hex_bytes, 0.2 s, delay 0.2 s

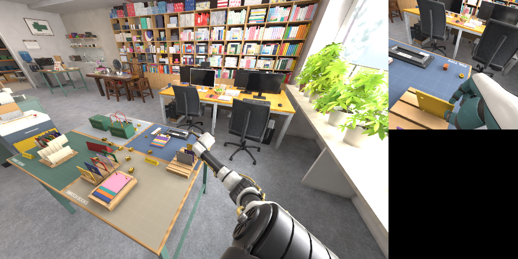R 22 592 696, -37 91 20, 39 -4 92, 4, tips 15 33 125, 16 60 125, 6 44 74, -10 40 66, -21 39 59. Base. Head -46 32. Camera 712, 0 54 84, 100 0 0

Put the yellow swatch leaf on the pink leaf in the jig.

800800800800800800FFF8008268008017E37FF800800800800800800800800800800800800800800
